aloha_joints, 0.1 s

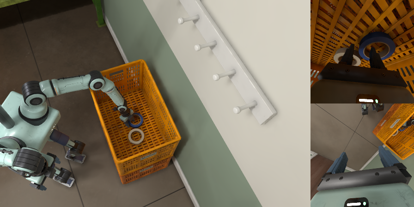R joints -88 12 -73 62 -11 110 10, 286 -174 1182, 0 0 -100, 0 100 0, 94. L joints 41 73 9 71 -21 9 -43, 364 394 429, 26 -8 -96, 29 96 0, 46. Torso joints 246. Camera 664 -239 2237, -9 42 -90, 94 35 6
[0.723, 1.272, 0.159, 1.236, -0.368, 0.149, -0.746, 0.49, -1.529, 0.204, -1.271, 1.080, -0.196, 1.918, 0.167, 1.00, 0.246]

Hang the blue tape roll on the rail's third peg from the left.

[0.721, 1.299, 0.163, 1.199, -0.369, 0.160, -0.749, 0.49, -1.529, 0.204, -1.271, 1.080, -0.196, 1.918, 0.167, 1.00, 0.246]
